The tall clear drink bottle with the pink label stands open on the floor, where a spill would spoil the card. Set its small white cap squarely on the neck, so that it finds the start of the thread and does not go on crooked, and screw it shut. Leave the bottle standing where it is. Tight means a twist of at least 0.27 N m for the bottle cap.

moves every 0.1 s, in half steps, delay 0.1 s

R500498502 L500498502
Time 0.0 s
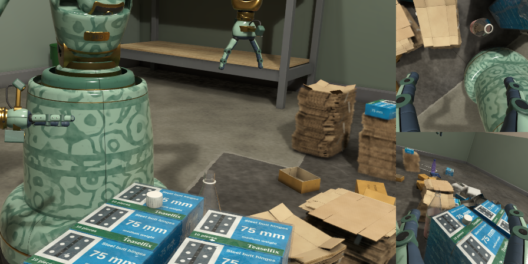C517 R446558447594509532533464413083t500451596i500549597e379541489 L526539511500600501410500457083t500550596i500451597e542492572

hold
Le498516504
Le494532503
R498498500 L491506491498502500500t500491500i500512500e498532488
L477520471492506499500t500488500e504530470
L466532453488510498500t500489500i500511500e495562457
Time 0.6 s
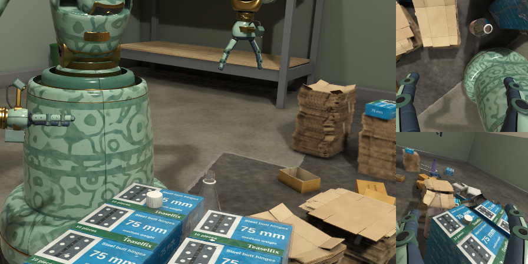C517 R446558447594509532533464413083t500451596i500549597e379541489 L525540509500600499409500458077t500545597i500457598e542499569

L455542440484512498500t500492499i500510499e481596445
L449548429482514498500t500493500i500504500
L447550427482514498500t500494500i500504500
L447550427482514496500t500500501i500508500
L447550427482514496500t500486499i500530493
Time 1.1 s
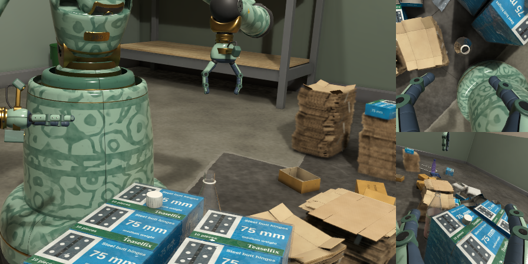C517 R446558447594509532533464413083t500451596i500549597e379541489 L513553490501599484405496470054t500532597i500467597e534523553

L447550427480514496500t500499500i500501500
L447550427480512496500
L449550427482512496500
L451550427483512494500
L452546433483512494500
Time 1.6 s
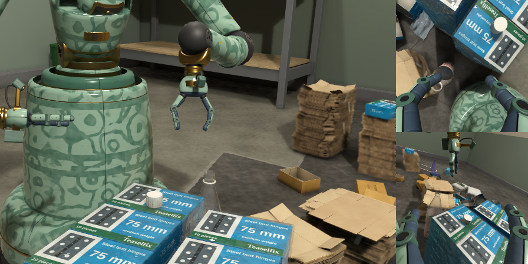C517 R446558447594509532533464413083t500451596i500549597e379541489 L498567469502594467402496483048t500531597i500471597e521536539

L457540440485512494500
L462536447486510496500e469512462
L469530456488506497500
L479520471492504497500
L489508489
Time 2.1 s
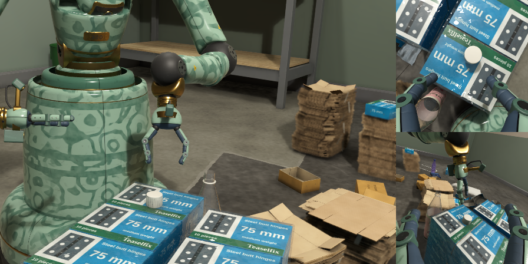C517 R446558447594509532533464413083t500451596i500549597e379541489 L488578454503590456400500492050t500531597i500470597e512540530

hold
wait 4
L502498502
hold
hold
hold
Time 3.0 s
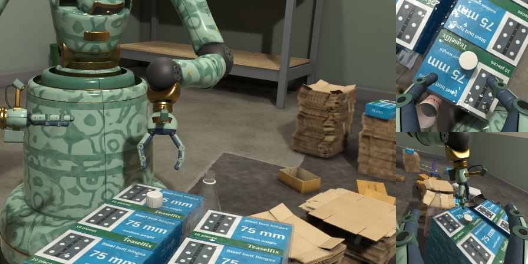C517 R446558447594509532533464413083t500451596i500549597e379541489 L488578453503589455400500492050t500531597i500470597e512540530

L493514489504500501500t500497500i500505500
L489532478510500501500
L491538477512500500500i500504500
L495538479512500500500t500497500
L498532484508500501500t500496499i500508499
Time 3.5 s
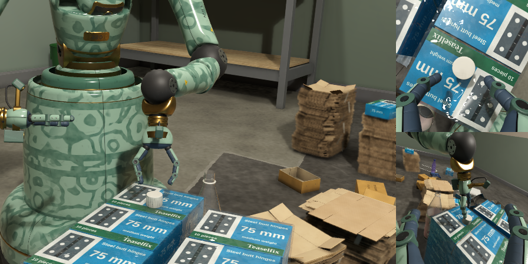C517 R446558447594509532533464413083t500451596i500549597e379541489 L486587448503593463400500492043t500528597i500474597e507540523

L499526490t500484497i500524493
L501514496t500499500i500499500
L500502500500500500500
Lt500506501i500488502
Lt500503500i500494500
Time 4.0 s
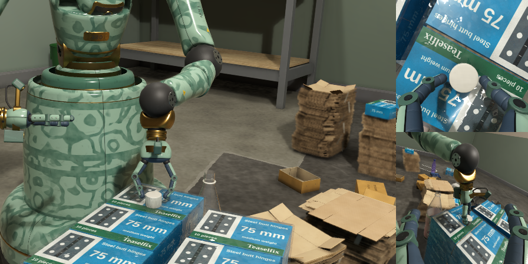C517 R446558447594509532533464413083t500451596i500549597e379541489 L486590447503593464400500492038t500525597i500476597e505540521

L500498500t500495500i500505500
L500502498t500495500i500505500
L500504498t500495500i500505500
Lt500495500i500505500
Lt500494500i500505500
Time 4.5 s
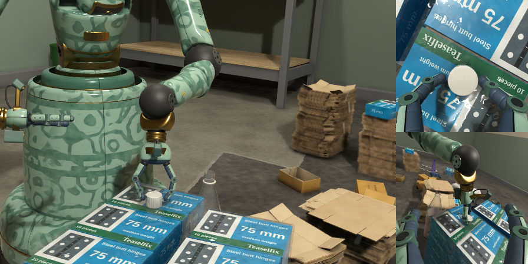C517 R446558447594509532533464413083t500451596i500549597e379541489 L486591446503593464400500492030t500520597i500480597e504540521

Lt500494500i500505500
L500496502t500496499i500505499
L503482504t500491497i500516495
L509468509500498500500t500485493i500525489e520494504
L525460525500490500500t500483493i500526488
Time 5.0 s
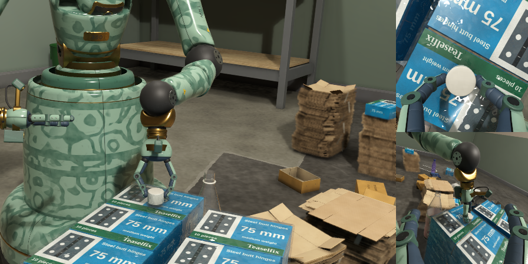C517 R446558447594509532533464413083t500451596i500549597e379541489 L486588447503593464400500492024t500517596i500482597e507540522

L543462546502480500500t500482492i500526488
L559476562502470500500t500483493
L568490571502464500500
L569498573500464500500e536492569
L568502569500466500500
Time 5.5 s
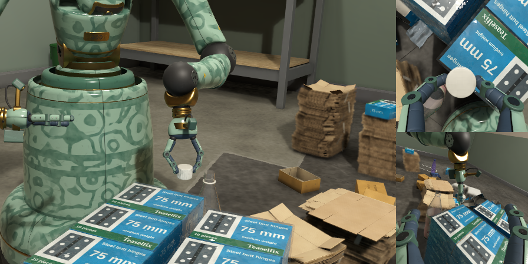C517 R446558447594509532533464413083t500451596i500549597e379541489 L502582464512594467406500465023t500516596i500482596e516539538

L559508562500470500500
L550512553498474500500
L541512541498480498500
L530510532500484498500
L516506518
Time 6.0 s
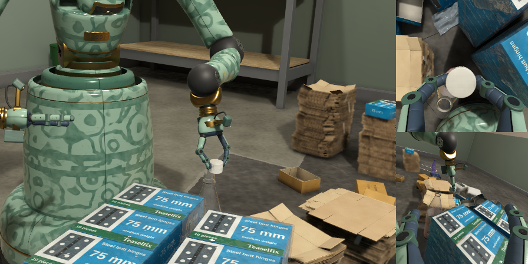C517 R446558447594509532533464413083t500451596i500549597e379541489 L515585477520593471417500445023t500516596i500482596e520537551

hold
hold
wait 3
L498498500
hold
hold
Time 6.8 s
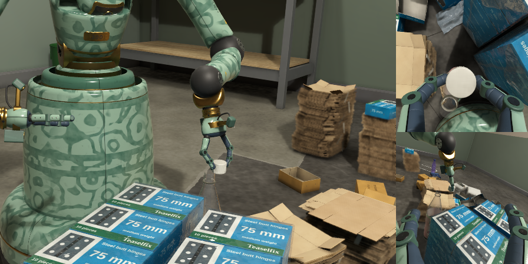C517 R446558447594509532533464413083t500451596i500549597e379541489 L516586478520593471417500444023t500516596i500482596e520537551

hold
L493502525t500486495i500521492
L486506549t500488496i500518493e507490537
L483508554500500502500t500490497i500516495
L484512550t500491498i500514496
L489518539502498500500t500492497i500513496
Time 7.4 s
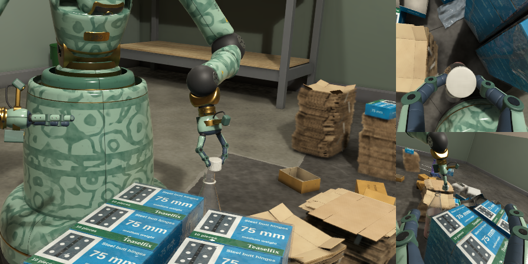C517 R446558447594509532533464413083t500451596i500549597e379541489 L513587487519594471417500444024t500517596i500482597e520535560

L493524523t500492498i500512497
L497524512i500511497
L499520504t500492498
L500518502
L500516500t500493498i500510497
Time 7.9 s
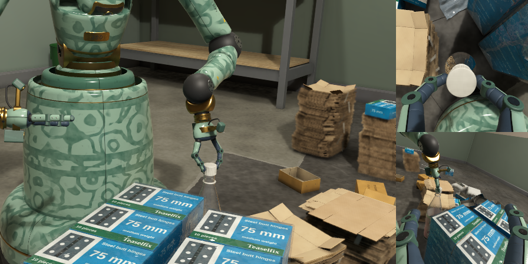C517 R446558447594509532533464413083t500451596i500549597e379541489 L511593491520594472418500443025t500517597i500482597e518536562

L500516500
L500516500502500502500
L500514502511500507500
L500510502520500515500
L502508500526500517500e512500465
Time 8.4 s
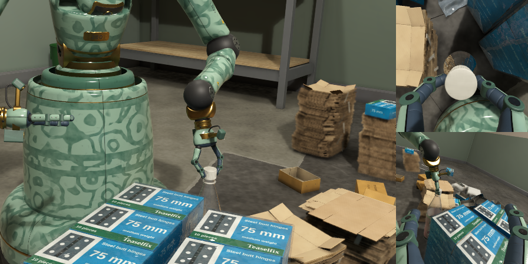C517 R446558447594509532533464413083t500451596i500549597e379541489 L511596491516596476418500443024t500517596i500482596e518536559

L502508500528500518500e511500461
L500508500528502518500
L500508502524504517500
L500508502515516510500
L499508504508534503500
